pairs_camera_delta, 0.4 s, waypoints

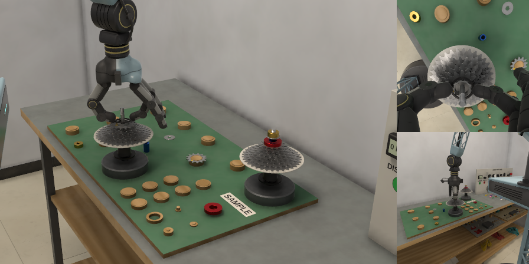R -193 -32 1461, 2 89 45, 100 -6 7, 34, tips 0 -30 158, 30 100 173, 0 27 160, -30 101 173. Camera 740, 1 -91 -42

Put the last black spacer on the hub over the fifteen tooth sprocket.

position x=-1 y=+2 z=-2 rotation rx=-0.4 ry=+0.2 rz=-0.2 grip=-15 thumb thumb_x=+0 thumb_y=+3 thumb_z=-2 index index_x=+0 index_y=+0 index_z=+0 middle middle_x=+0 middle_y=-4 middle_z=-2 ring ring_x=+0 ring_y=+0 ring_z=+0
